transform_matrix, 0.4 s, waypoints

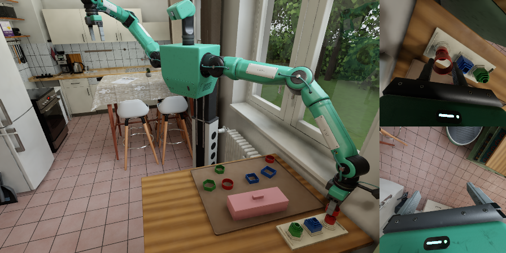R 397 -418 709, 0 0 -100, 0 100 0, 110. L 221 902 104, 0 -1 -100, 97 -23 0, 42. Base. Camera 996 850 757, -66 -60 -45, -66 75 -2
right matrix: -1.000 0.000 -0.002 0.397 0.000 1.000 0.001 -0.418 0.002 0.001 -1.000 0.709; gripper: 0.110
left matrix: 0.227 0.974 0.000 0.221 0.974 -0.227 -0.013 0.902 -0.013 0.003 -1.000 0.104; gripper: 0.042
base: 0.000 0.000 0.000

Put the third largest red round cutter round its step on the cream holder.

right matrix: -1.000 0.000 -0.002 0.397 0.000 1.000 0.002 -0.419 0.002 0.002 -1.000 0.709
left matrix: 0.229 0.974 -0.002 0.220 0.974 -0.229 -0.003 0.908 -0.004 -0.001 -1.000 0.095; gripper: 0.037
